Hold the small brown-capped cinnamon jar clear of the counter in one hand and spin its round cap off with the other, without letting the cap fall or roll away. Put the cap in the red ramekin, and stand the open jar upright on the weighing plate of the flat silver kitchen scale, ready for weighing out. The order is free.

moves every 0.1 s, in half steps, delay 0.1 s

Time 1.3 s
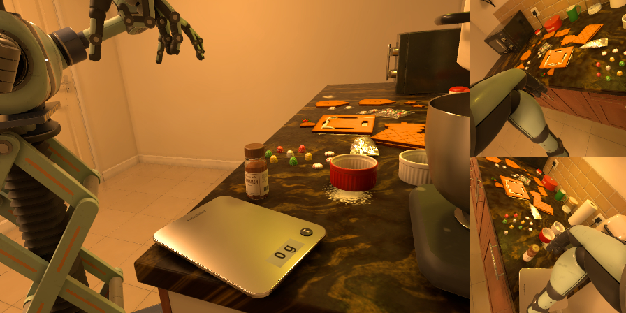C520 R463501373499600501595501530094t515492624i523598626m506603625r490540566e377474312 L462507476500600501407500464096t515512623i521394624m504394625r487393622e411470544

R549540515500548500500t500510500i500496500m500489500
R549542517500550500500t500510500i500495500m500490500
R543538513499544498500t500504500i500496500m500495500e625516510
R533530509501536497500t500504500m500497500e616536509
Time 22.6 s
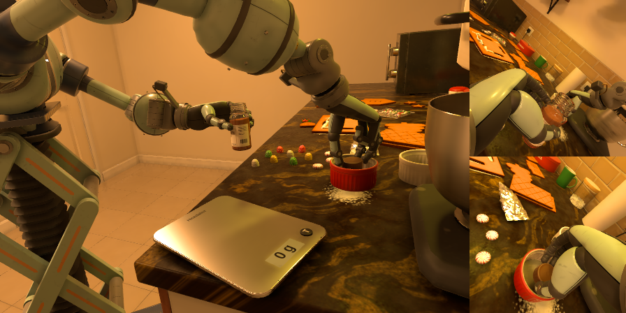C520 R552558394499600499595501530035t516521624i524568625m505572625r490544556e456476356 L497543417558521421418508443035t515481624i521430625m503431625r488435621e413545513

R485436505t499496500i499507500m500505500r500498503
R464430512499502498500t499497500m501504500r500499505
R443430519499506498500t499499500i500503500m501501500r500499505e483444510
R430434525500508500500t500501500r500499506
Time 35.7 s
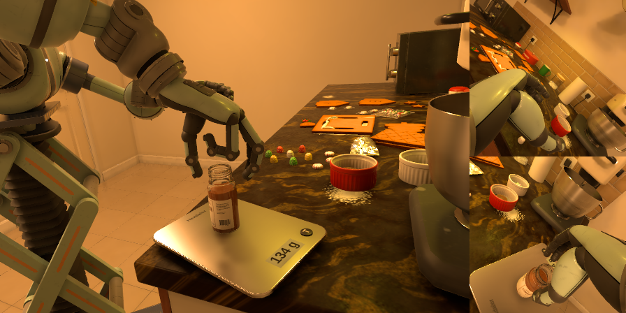C520 R491544354500600501598500481061t515509624i524584626m507584626r490540565e399460319 L484531436558521421419508443075t515499624i521408626m503409625r487408622e408543533

hold
R497490499
R497480499
R497464497
R495452498
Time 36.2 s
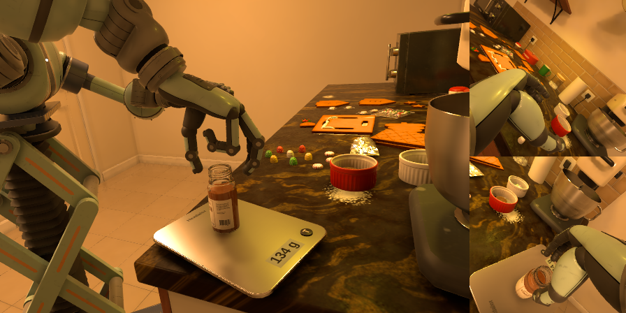C520 R491541354500600501598500481060t514509624i524584626m507584626r490540566e398459319 L484531436558521421419508443075t515499624i521408626m503409625r487408622e408543533

R487444501
R479436503
R465434505
R452434506498500501500
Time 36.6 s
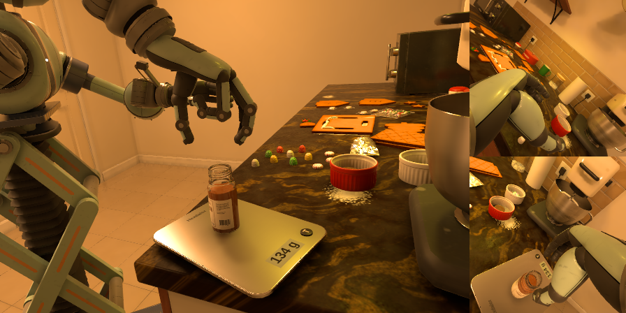C520 R489529355500600501598500481060t514509624i524584626m507584626r490540566e392454321 L484531436558521421419508443075t515499624i521408626m503409625r487408622e408543533

R452442506 L496498500
R461456506
R477476502
R490490498
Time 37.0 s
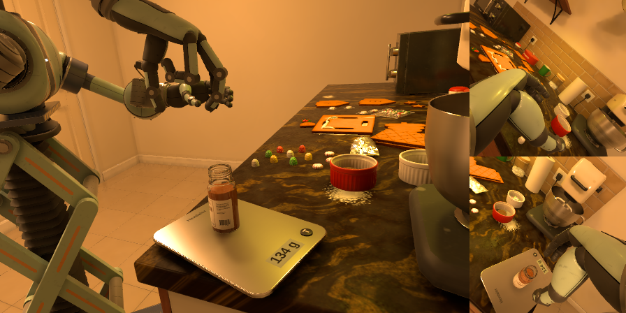C520 R480518357500600500598500481060t515509624i524584626m507584626r490540566e381449324 L484531436558520421419508443075t515499624i521408626m503409625r487408622e408543533

hold
hold
hold
hold
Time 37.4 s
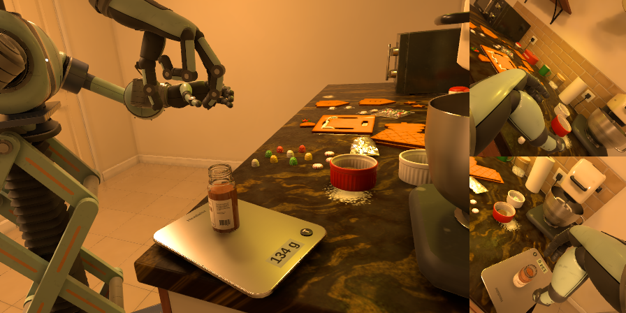C520 R480518357500600500598500481060t514509624i524584626m507584626r490540566e380449324 L484531436558521421419508443075t515499624i521408626m503409625r487408622e408543533

hold
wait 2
R497498499
hold
hold
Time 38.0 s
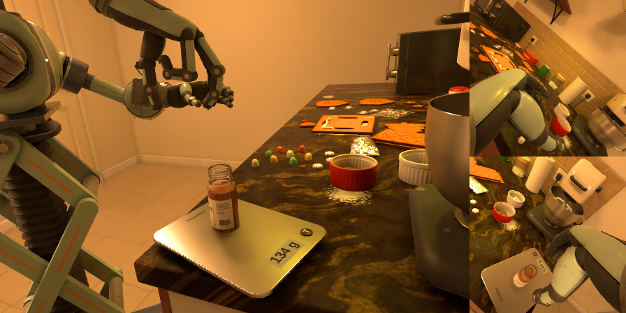C520 R480518357500600500598500481060t515509624i524584626m507584626r490540566e380449324 L484531436558521421419508443075t515499624i521408626m503409625r487408622e408543533

hold
R497498497
hold
hold
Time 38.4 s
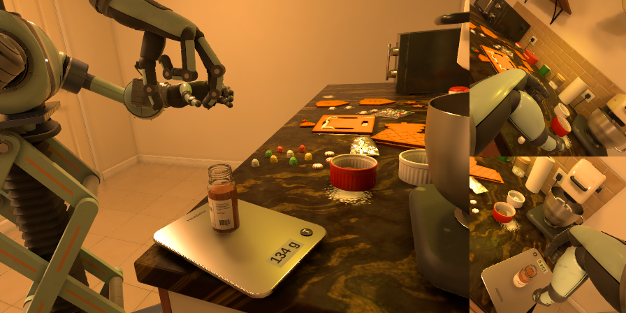C520 R480518357500600500598500481060t515509624i524584626m507584626r490540566e380449324 L484531436558521421419508443075t515499624i521408626m503409625r487408622e408543533

hold
hold
hold
hold
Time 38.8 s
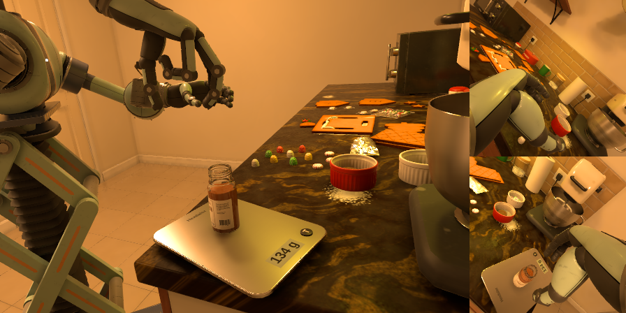C520 R480518357500600500598500481060t514509624i524584626m507584626r490540566e380449324 L484531436558521421419508443075t515499624i521408626m503409625r487408622e408543533

done
